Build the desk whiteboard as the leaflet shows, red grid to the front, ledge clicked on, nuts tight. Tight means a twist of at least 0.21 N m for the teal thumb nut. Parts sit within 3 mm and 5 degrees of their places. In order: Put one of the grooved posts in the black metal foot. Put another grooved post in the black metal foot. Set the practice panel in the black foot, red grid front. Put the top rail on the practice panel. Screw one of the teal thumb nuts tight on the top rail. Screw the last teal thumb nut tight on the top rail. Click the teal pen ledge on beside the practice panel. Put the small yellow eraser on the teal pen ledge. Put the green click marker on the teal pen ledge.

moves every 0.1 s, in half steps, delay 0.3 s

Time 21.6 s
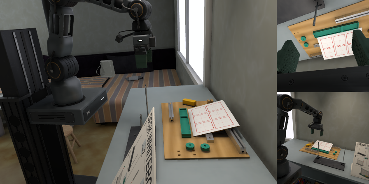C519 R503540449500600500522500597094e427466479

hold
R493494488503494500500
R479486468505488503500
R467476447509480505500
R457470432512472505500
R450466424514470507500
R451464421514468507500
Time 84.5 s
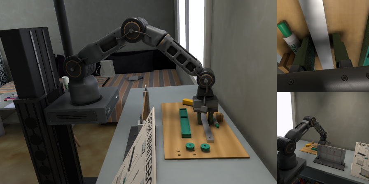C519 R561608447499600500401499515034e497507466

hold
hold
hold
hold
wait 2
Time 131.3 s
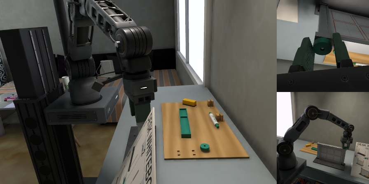C519 R496561376500600500459500591035e455480444

R500500500500398500500
R500500500500438500500
R498500501500478500500
hold
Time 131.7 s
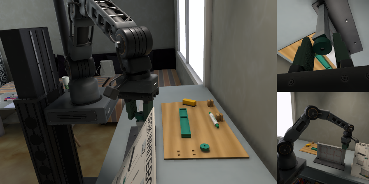C519 R496561376500600500405500531033e455480444

hold
hold
hold
R498500501500536500500
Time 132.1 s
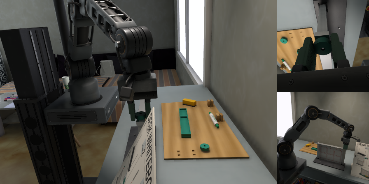C519 R496561376500600500400500503029e455480444

R498500501500572500500
R498500501500584500500
R498500501500586500500
R500500500500586500500
R500500500500580500500
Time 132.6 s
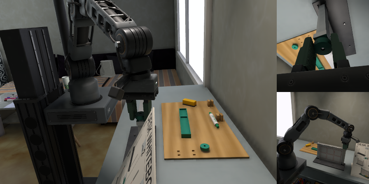C519 R496561376500600500407500536029e455480444

R500500500500550500500
hold
hold
hold
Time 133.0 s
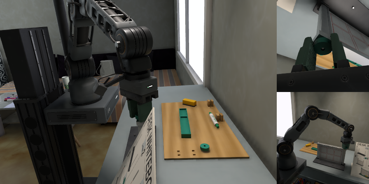C519 R496561376500600500442500581029e455480444

R500500500500544500500
R500500500500580500500
R500500500500558500500
R500500500500520500500
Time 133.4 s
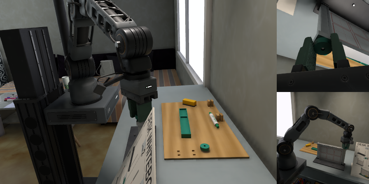C519 R496561376500600500448500585029e455480443

hold
R500500500500502500500
hold
R500500500500506500500
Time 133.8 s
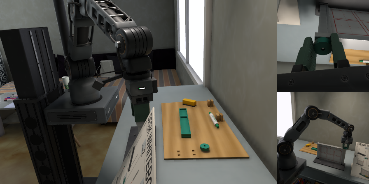C519 R496561376500600500480500598029e455480443

R500500500500528500500
R500500500500548500500
R500500500500538500500
hold
hold
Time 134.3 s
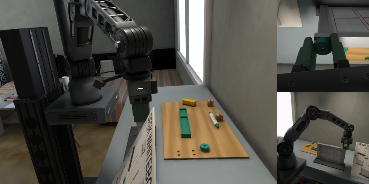C519 R496561376500600500493500600029e455480443

hold
R500500500500502500511
hold
hold
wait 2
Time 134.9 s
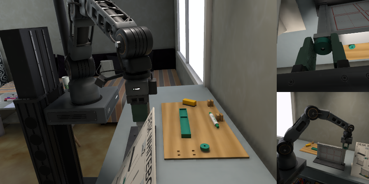C519 R496561376500600500504500600029e455480443

hold
hold
hold
R501472502
R508450502500496500504
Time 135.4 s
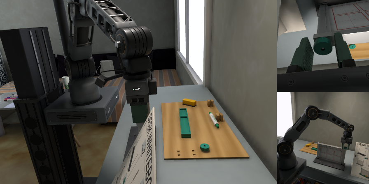C519 R496561376500600500505500600040e455480443

R541458509500486500500
R576486515500474500500
R592516522500468500500
R591540527500466500500
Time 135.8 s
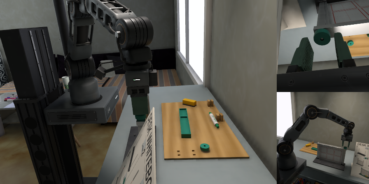C519 R498554376500600500502500600040e454479445

R583554530500468500500
R581562534500470500500
R573568536500474500500
R567572538499474498500
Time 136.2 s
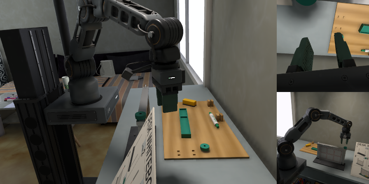C519 R517559382499600500479500598044e463484444

R562574541499474498500
R558578541500476500500
R550582541500478500500
R544580538502480499500
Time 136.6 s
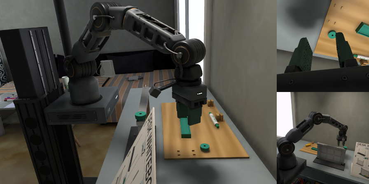C519 R533574390499600500459500591044e474493443

R534566531501484497500
R523550521499490498500
R512528511
R505508504500498500500
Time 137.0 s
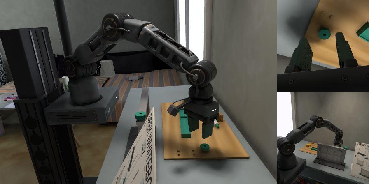C519 R544592398499600500445499583044e483502444

hold
hold
R506514501
R510528501
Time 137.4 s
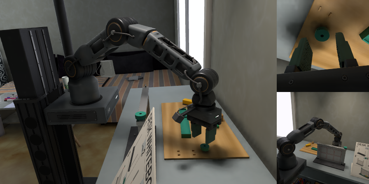C519 R546597400499600500441500581044e486506444

R508538502
R503538501
R500536500
R500530500
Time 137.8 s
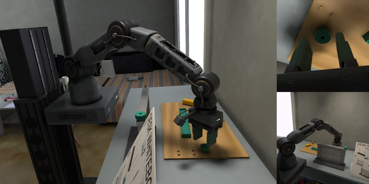C519 R547600401499600500441500581044e487508444

R500518500
hold
hold
R500500500500500500460
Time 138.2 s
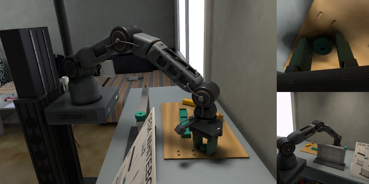C519 R547608401499600500441500581044e489513443

R500500500500500500460
R500500500500500500460
R500500500500500500460
hold
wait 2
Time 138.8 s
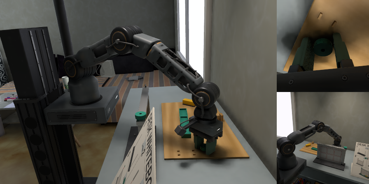C519 R547608401500600500441500581031e489514443

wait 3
R500474500
R498444501
R494420509500496500500
R487412520500492500500
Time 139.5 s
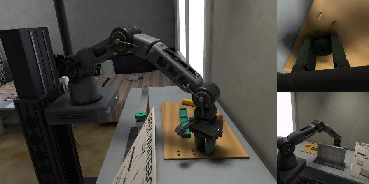C519 R547608401499600500441500581029e489514443

R477410534500488500500
R467412545501486502500
R460416549501484502500
R455420553501482502500
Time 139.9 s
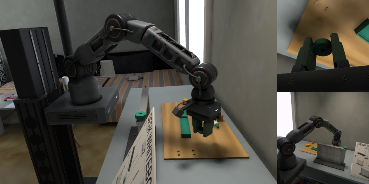C519 R546590404500600499438501579029e485503446

R450424556500482500500
R444428557500482500500
R438434559501482502500
R435440561501482502500
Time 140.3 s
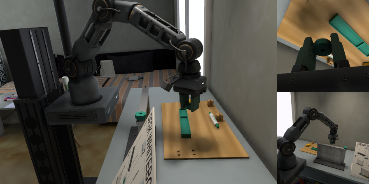C519 R537572415500600499429500570029e475486455

R430448562501482502500
R427454561501482502500
R425462560501482502500
R426470559501484502500
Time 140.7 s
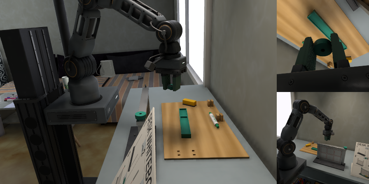C519 R523558428500600499420501560029e460472466

R437478550501486502500
R452486536501488502500
R472494520
hold
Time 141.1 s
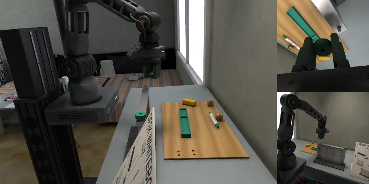C519 R507550441500600499413500550029e442465478

hold
hold
R498520497
R498540494
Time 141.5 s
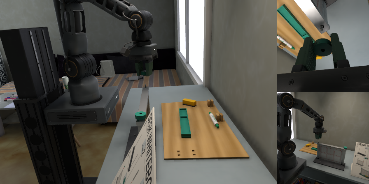C519 R502549444499600499411500546029e435464482

R498542494
R499530498
R498522501
R500518500
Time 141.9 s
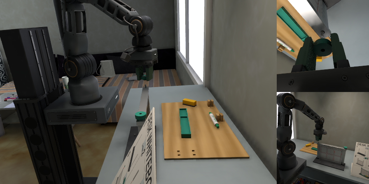C519 R502555444499600500411499546029e437464481

R502514499
R500514500
R500508500
hold
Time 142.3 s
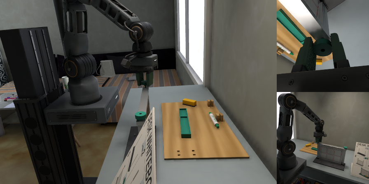C519 R502559443499600499411500546029e439464479

hold
R500502500500546500507
R500502500500592500500
R500502500500608500500
R500502500500608500500
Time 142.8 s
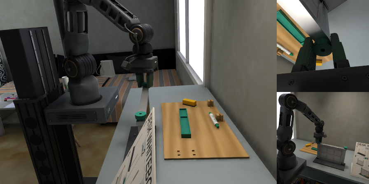C519 R502561443499600499411500546029e440464479

R500502500500610500500
R500502500499612498500
R500502500499610498500
R500502500500610500500
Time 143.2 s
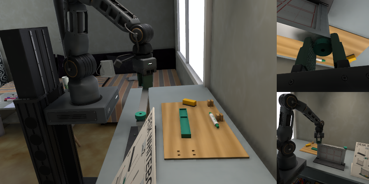C519 R502561443499600500465500594029e440464479

R500502500500610500500
R500502500500612500500
R500502500500610500500
R500502500500612500500
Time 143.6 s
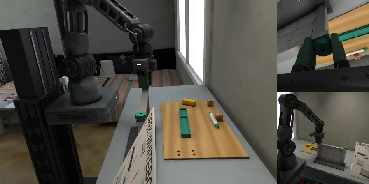C519 R502561443500600500545501589029e440464479

R500502500500610500500
R500500500500610500500
R500500500500610500500
R500500500500610500500
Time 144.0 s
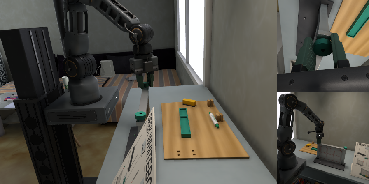C519 R502561443499600500596501528029e440464479

R500500500500610500500
R500500500500608500500
R500500500500608500500
R500500500500610500500
